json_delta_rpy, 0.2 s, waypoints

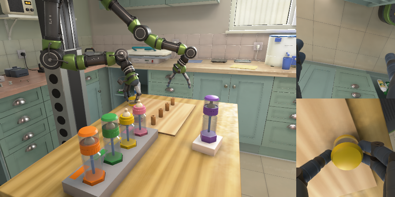R 391 -135 901, 0 0 -100, -88 48 0, 39, tips 0 -28 144, 12 28 146, -12 28 146. L 601 221 896, 0 0 -100, -100 0 0, 126, tips 0 75 145, 12 -74 147, -12 -74 147. Base. Camera 748 -1087 1262, -26 91 -33, 96 26 -2

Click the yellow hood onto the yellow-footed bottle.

{"right": {"position": {"x": 1.6, "y": -4.2, "z": 21.3}, "rotation": {"roll": 0.0, "pitch": 0.0, "yaw": -0.5}, "grip": 0.19, "thumb": {"thumb_x": 0.0, "thumb_y": 29.4, "thumb_z": -11.4}, "index": {"index_x": 0.0, "index_y": -25.1, "index_z": -8.0}, "middle": {"middle_x": 0.0, "middle_y": -24.6, "middle_z": -7.9}}, "left": {"position": {"x": 0.0, "y": 0.1, "z": 0.0}}, "base": {"forward": 0.1, "left": 0.0, "turn_left": 0.0}}
